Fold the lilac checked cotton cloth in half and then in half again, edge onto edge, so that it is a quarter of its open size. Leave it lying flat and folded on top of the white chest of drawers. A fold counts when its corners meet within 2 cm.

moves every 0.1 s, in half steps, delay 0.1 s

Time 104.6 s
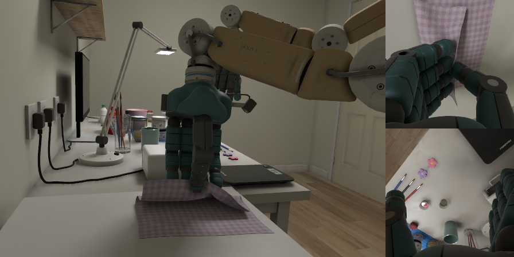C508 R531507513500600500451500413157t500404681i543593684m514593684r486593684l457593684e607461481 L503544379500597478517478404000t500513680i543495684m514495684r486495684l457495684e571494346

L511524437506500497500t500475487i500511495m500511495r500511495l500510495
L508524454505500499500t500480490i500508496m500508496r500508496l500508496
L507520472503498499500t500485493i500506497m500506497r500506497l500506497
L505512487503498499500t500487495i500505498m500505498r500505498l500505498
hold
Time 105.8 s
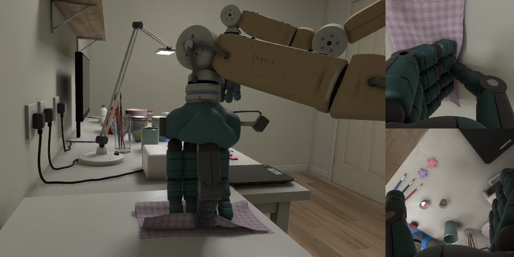C508 R531507513500600500451500413157t500404681i543593684m514593684r486593684l457593684e607461481 L506552363503599484517483403000t500513681i543495684m514495684r486495684l457495684e574498330

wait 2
L502496497t500489496i500503498m500503498r500503498l500503498
L503496495t500498498i500495499m500495499r500495499l500495499
L504496493t500499500i500496500m500496500r500496500l500496500
L504494493t500506500i500491500m500492500r500492500l500491500
L502492492t500503500i500497500m500495500r500495500l500497500
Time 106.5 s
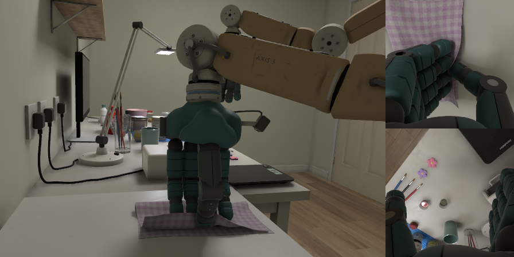C508 R531507513500600500451500413157t500404681i543593684m514593684r486593684l457593684e607461481 L506551362503599484517483403000t500513680i543491684m514491684r486491684l457491684e574498330

L502490492t500508500i500492500m500491500r500491500l500492500
L504488493t500502500i500498500m500498500r500498500l500498500
L502480501497500501500t500507500i500494500m500493500r500493500l500494500
L497472512496500500500t500503500i500498500m500498500r500498500l500498500
L491470536496502500500t500508500i500493500m500493500r500493500l500493500
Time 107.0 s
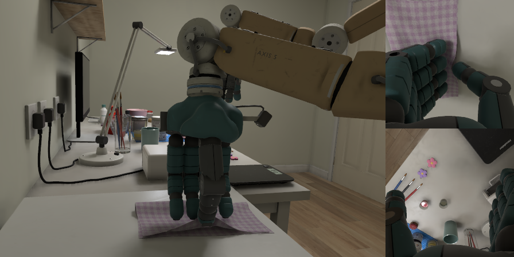C508 R531507513500600500451500413157t500404681i543593684m514593684r486593684l457593684e607461481 L506548362503598483517482403010t500519680i543483684m514483684r486483684l457483684e574498328

L488478553t500502500i500498500m500498500r500498500l500498500
L489492556498502499500t500507500i500493500m500493500r500493500l500493500
L492508542496500500500t500511500i500490500m500490500r500490500l500490500
L497520521497500501500t500512500i500489500m500489500r500489500l500489500
L501524505
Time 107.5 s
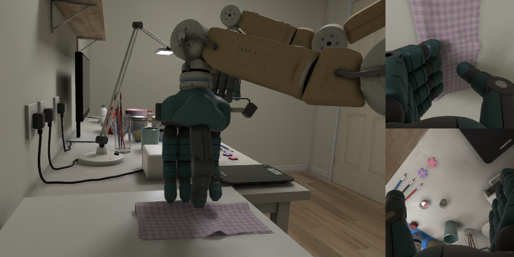C508 R531507513500600500451500413157t500404681i543593684m514593684r486593684l457593684e607461481 L503547373504598479516479404028t500528680i543474684m514474684r486474684l457474684e569495341

L502520497
L502514497
hold
L503502499i500499500m500499500r500499500l500499500
hold
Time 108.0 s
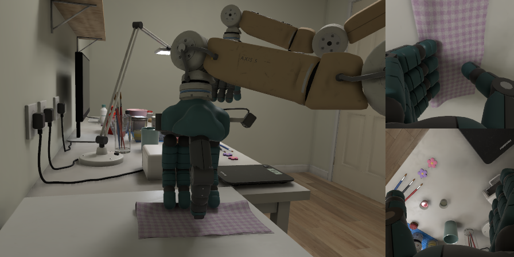C508 R531507513500600500451500413157t500404681i543593684m514593684r486593684l457593684e607461481 L503551374503598480516479403040t500535680i543469683m514469683r486469683l457469683e570495341

Li500498500r500498500l500498500
Lm500498500
L503502499
L503506499i500497500m500498500r500497500l500497500
Lm500497501
hold
L503506499498492499500i500496501r500496501l500496501
L502508501498484499500
L503508502498474499500m500496502
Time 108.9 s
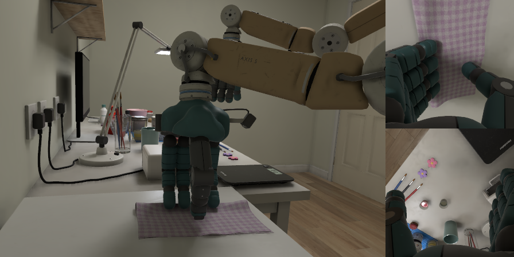C508 R531507513500600500451500413157t500404681i543593684m514593684r486593684l457593684e607461481 L503552374503598480516480403040t500535680i543469683m514469683r486469683l457469683e570495342

L503506502498468499500i500496502r500496502l500496502
L502506504498464499500i500496502r500496502l500496502
L502508504498464499500
L502508504499464497500i500496501m500496501r500496501l500496501
L502508504498462496500
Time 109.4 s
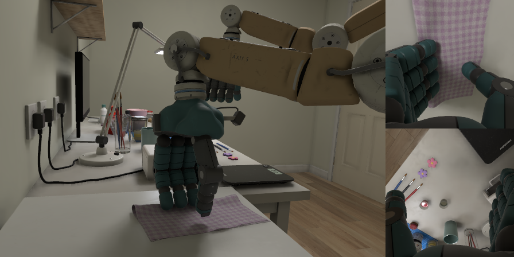C508 R531507513500600500451500413157t500404681i543593684m514593684r486593684l457593684e607461481 L503551376508598482544480412041t500535680i543468684m514468684r486468684l457468684e566493342

L504508505497462498500
L504508505497464498500
L502508504499464497500
L501506505499462497500
L501508505499462497500
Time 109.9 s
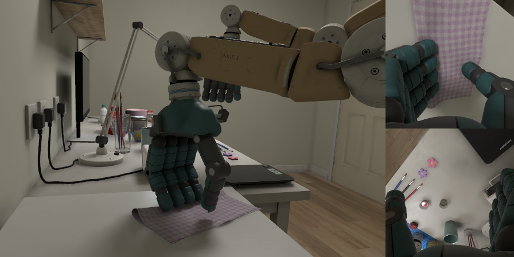C508 R531507513500600500451500413157t500404681i543593684m514593684r486593684l457593684e607461481 L502551378513598486568480429042t500535680i543467684m514467684r486467684l457467684e563491343

L500508507498464496500m500498501
L500508507498464496500i500498501r500498501l500498501
L500506507499464497500i500498500m500498500r500498500l500498500
L500506507499464497500
L500508507499464497500m500498500
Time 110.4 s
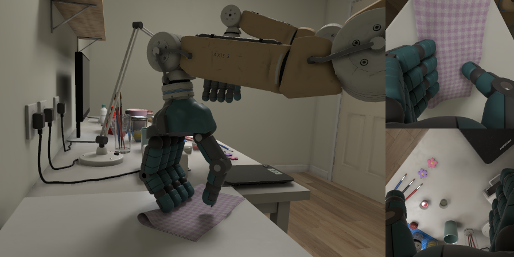C508 R531507513500600500451500413157t500404681i543593684m514593684r486593684l457593684e607461481 L501551382518598491587480456042t500535680i543467684m514467684r486467684l457467684e560489343

L499506509499462497500
L499506509499462497500i500498501m500498501l500498501
L498506511499464497500r500498501
L498506511499464497500
L497508510499464497500
